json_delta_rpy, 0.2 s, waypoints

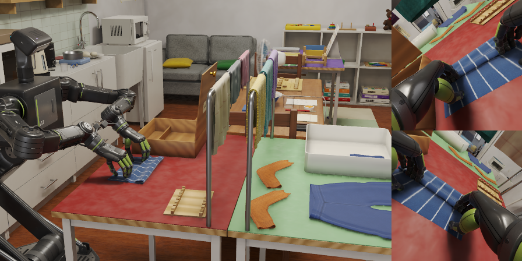R 453 -93 798, 14 14 -98, 99 7 15, 33, tips 15 23 124, 21 71 125, 4 71 125, -13 71 122, -27 73 109. L 463 63 798, 14 -12 -98, -99 6 -15, 32, tips 15 -24 124, 21 -71 125, 4 -70 125, -13 -71 122, -27 -73 109. Base. Camera 1137 -1747 1527, -22 93 -30, 97 22 -1

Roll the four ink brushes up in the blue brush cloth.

{"right": {"position": {"x": 1.7, "y": 0.2, "z": -1.1}, "rotation": {"roll": -0.2, "pitch": 0.4, "yaw": 0.0}, "grip": 0.47, "thumb": {"thumb_x": -0.6, "thumb_y": -9.5, "thumb_z": 0.0}, "index": {"index_x": 0.0, "index_y": 3.2, "index_z": 0.0}, "middle": {"middle_x": 0.0, "middle_y": 3.3, "middle_z": 0.0}, "ring": {"ring_x": 0.0, "ring_y": 3.2, "ring_z": 0.0}, "little": {"little_x": -0.1, "little_y": 2.2, "little_z": 0.0}}, "left": {"position": {"x": 1.0, "y": 0.0, "z": -1.1}, "rotation": {"roll": -0.2, "pitch": 0.5, "yaw": 0.0}, "grip": 0.43, "thumb": {"thumb_x": -0.4, "thumb_y": 8.0, "thumb_z": 0.5}, "index": {"index_x": 0.0, "index_y": -1.5, "index_z": 0.1}, "middle": {"middle_x": 0.0, "middle_y": -3.0, "middle_z": 0.0}, "ring": {"ring_x": 0.0, "ring_y": -2.5, "ring_z": 0.0}, "little": {"little_x": 0.0, "little_y": -2.9, "little_z": 0.0}}, "base": {"forward": -0.1, "left": 0.0, "turn_left": 0.0}}
